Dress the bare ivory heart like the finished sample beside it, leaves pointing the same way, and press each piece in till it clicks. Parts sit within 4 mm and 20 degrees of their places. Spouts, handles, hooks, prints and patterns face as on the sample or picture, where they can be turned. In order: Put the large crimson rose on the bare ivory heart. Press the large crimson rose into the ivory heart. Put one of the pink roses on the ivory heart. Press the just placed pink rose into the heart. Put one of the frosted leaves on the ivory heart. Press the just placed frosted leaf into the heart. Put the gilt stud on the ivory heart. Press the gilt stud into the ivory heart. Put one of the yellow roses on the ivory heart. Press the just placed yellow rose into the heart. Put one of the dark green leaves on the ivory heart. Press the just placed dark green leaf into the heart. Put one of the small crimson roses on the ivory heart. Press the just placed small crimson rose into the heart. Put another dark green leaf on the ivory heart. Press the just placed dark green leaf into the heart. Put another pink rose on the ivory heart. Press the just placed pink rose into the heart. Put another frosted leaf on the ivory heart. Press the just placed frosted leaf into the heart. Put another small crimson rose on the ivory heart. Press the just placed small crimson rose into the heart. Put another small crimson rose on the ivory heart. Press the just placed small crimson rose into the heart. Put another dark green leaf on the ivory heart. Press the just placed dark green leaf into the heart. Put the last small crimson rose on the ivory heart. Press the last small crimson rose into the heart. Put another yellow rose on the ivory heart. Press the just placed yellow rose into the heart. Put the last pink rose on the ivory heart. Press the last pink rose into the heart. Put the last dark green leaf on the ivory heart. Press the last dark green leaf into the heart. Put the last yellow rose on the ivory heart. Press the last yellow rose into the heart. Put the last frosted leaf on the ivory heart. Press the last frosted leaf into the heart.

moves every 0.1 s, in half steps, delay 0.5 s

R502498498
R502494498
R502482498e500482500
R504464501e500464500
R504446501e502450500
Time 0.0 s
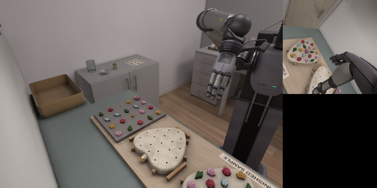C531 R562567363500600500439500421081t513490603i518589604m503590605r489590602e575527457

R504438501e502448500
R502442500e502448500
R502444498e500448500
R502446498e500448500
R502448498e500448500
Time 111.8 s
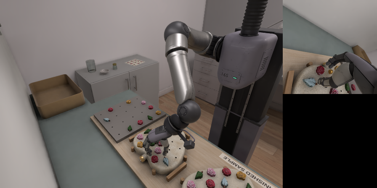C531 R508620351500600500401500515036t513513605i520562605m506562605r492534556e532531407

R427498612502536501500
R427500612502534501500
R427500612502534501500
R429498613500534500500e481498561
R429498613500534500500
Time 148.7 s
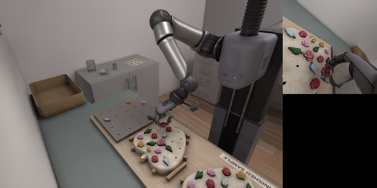C531 R519618383500600500401500488019t513523604i520553605m505556605r491535547e520523436

R515498444500452500500
R515500444500452500500
R515500441500452500500
R514500443500454500500e501508482
R514498446498452499500
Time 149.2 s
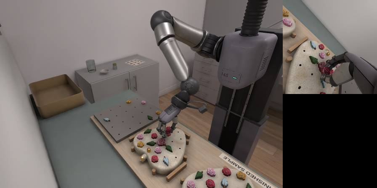C531 R522618370500600500411500454019t513523604i520553605m505556605r491535547e521523433

R512498453498454499500
R510504464497458501500
R508510475499466502500
hold
R503504495500490500500
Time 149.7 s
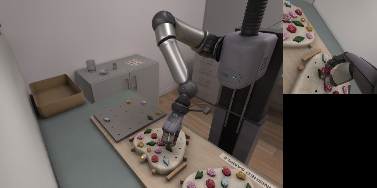C531 R525618358500600501434501425019t513523604i520553605m505556605r491535547e522524429

R501500498
hold
hold
R503510499
R504520500
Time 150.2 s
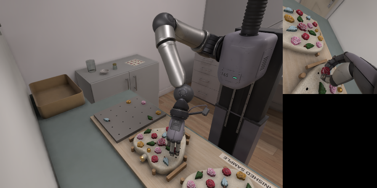C531 R527619350500600500458500409019t513523604i520553605m505556605r491535547e522525426

R504522500
R503518499
R503516499
R503514499
R502510501
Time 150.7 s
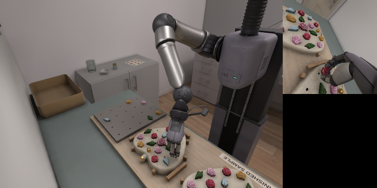C531 R527621350500600500459500409019t513523604i520553605m505556605r491535547e522526426

hold
hold
hold
hold
hold
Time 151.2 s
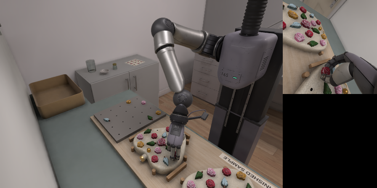C531 R527625350500600500459500409019t512523604i520553605m505556605r491535547e521530425

R503504499t500506499i500497500m500496499
R503508499t500499500i500499500m500499500
Rt500498500i500501500m500501500
R503500499t500498500i500503500m500503500
R503486499t500498500i500504500m500503500
R501472498t500501500i500500499m500500499
R498470492492500505500t500497500i500505500m500503500r500499502
R493476484483500508500t500497500i500505500m500503500r500499504
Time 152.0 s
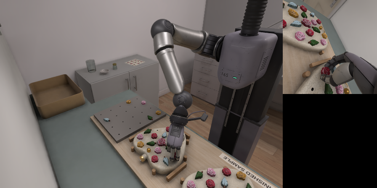C531 R527626350500600500459500409021t512522604i520553605m505556605r491535547e520531424

R490486478479500508500r500499505
R487494476480500509500t500498500i500503500r500499505
R491502480487500506500m500501500r500499504e485534509
R496508488
R500514496r500500502
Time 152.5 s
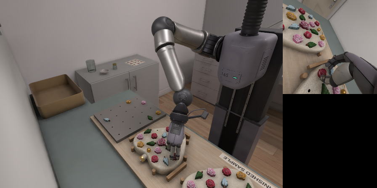C531 R527622349499600497459497409026t512520604i520558605m505560605r491535548e521529425

R501518498
R502522501
R502526501
R500526500t501498501
R499526497t502497501
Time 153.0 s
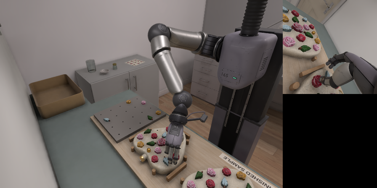C531 R524622345494599487460486410032t512517604i520562605m505562605r491533555e517535428

hold
Rt502495502
Rt503494502
Rt503493502
R499522497503500499500
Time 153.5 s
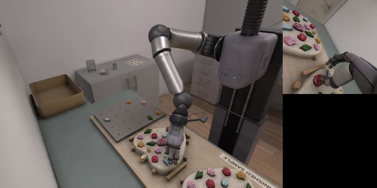C531 R525623345494599486460485410030t511519603i520562605m505562605r491534556e517536427

R498508496516500493500t503492502
R498492496526502488500t503491502
R495482504523510489500t502490502
R493476519513520494500
R483480543503532499500t498501500e493484526
R472490565500542500500t498504499
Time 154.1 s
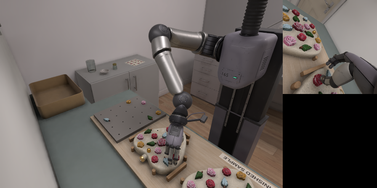C531 R525623345495599488459487410030t512520603i520562605m505562605r491534556e518536427

R464498581500548500500t498505499
R460500593500548500500
R457500598500548500500
R456498602500548500500
R456498602502548501500e485498571
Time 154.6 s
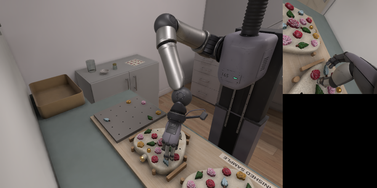C531 R522620350500600500447500415037t514512605i520562605m505562605r491534556e523526423

R456500602502548501500
R456500602502550501500
R457500601502550501500
R457498601500548500500
R457498601500548500500e500506573
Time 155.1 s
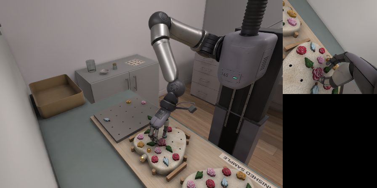C531 R513620370501600499420500439034t513516605i520562605m505562605r491534556e519525437

R457498601500548500500e504508575
R455500601502548501500e506510571
R456500599502548501500e509510569
R457500601502548501500
R457500601502548501500
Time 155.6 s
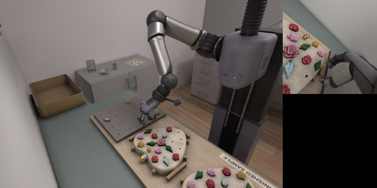C531 R503620393500600499404500472034t513516605i520562605m505562605r491534556e517525453

R457498601500550500500
R456498602502550501500
R455500601502548501500e519518561
R455504601502548501500e518522558
R457510598500548500500
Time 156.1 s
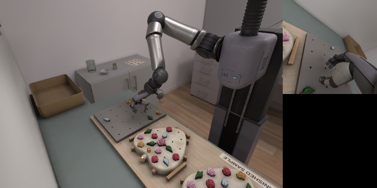C531 R493620415500600499400500509034t513516605i520562605m505562605r491534556e518527469

R461516591501550498500
R464520581501548498500
R473522563502542501500
R483522543502534501500
R491516523502520501500
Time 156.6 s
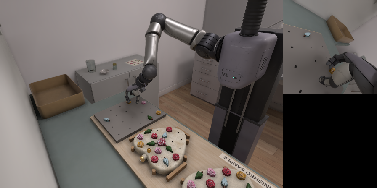C531 R482621438500600500410500544034t513516605i520562605m505562605r491534556e523530483

hold
hold
hold
R503512499
R501524498
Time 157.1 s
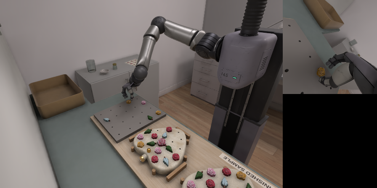C531 R476626453500600500429500570034t513516605i520562605m505562605r491534556e523534487

R501528498
R501522498t500504500i500497500m500496500
R501512498t500505500i500496500m500495500
R503506499t500505500i500496500m500495500
Rt500505500i500496500m500495500
